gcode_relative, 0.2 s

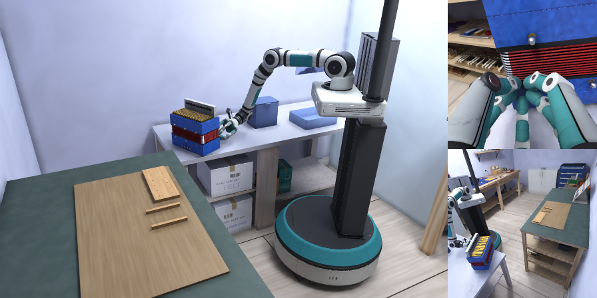R 654 -84 734, 53 82 -23, 31 -44 -84, 14, tips 0 -16 146, 16 -5 147, 8 10 145, -9 13 146, -15 -5 147. Base. Camera 403 1655 1510, 11 -89 -44, -99 -12 -1

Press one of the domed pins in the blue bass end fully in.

G91 G1 X-3.3 Y-11.2 Z-1.1 A0.0 B0.0 C0.0 S19.2
M100 (middle) 0.0 1.0 0.0
M100 (base) 0.1 0.2 0.1
